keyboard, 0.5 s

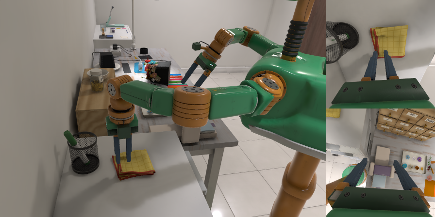R 117 385 882, -51 86 -3, -27 -12 96, 80. L -93 473 541, 0 100 0, 95 0 30, 19. Camera 523, 2 49 87, 100 -5 0

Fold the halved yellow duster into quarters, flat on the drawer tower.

L> a3 r10 s4 q18 z2
